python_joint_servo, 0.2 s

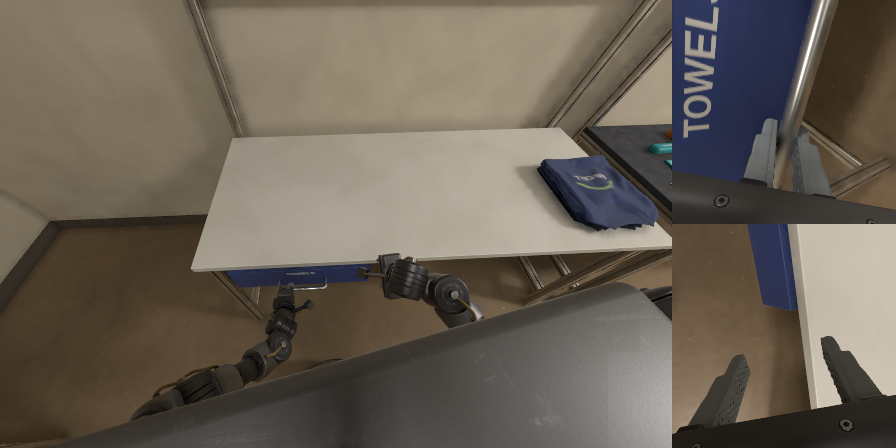R joints -10 19 -17 128 -33 -88 -26, 378 -226 931, 47 -5 -88, 88 -10 47, 65. L joints 14 2 -70 43 34 -13 -45, 493 67 704, 80 -16 -58, -57 11 -82, 14. Torso joints 917. Base. Head -14 54. Camera 120 -18 1603, 56 -14 -81, -25 -97 0
right.servo_j([-0.174, 0.339, -0.301, 2.241, -0.573, -1.528, -0.457])
right.gripper.move(0.065)
left.servo_j([0.240, 0.038, -1.222, 0.751, 0.587, -0.221, -0.792])
left.gripper.move(0.014)
torso.move(0.917)
base.move(0.000, 0.000, 0.000)
head.move(-0.248, 0.950)

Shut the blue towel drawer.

right.servo_j([-0.174, 0.338, -0.300, 2.241, -0.573, -1.529, -0.458])
left.servo_j([0.261, 0.017, -1.213, 0.707, 0.568, -0.210, -0.782])
left.gripper.move(0.009)
head.move(-0.249, 0.950)
